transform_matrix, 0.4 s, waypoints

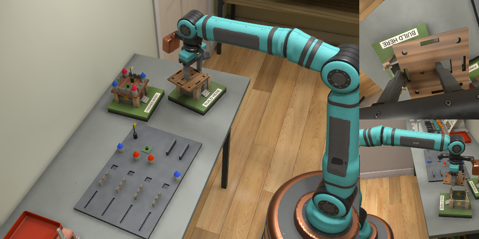R 637 -295 160, 0 0 -100, 59 81 0, 61. Camera 491 995 1214, 11 -69 -71, -99 -12 -4
matrix: -0.809 0.588 -0.001 0.637 0.588 0.809 0.003 -0.295 0.002 0.002 -1.000 0.160; gripper: 0.061

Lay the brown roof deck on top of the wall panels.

matrix: -0.877 0.480 0.000 0.630 0.480 0.877 0.004 -0.373 0.001 0.003 -1.000 0.138; gripper: 0.051
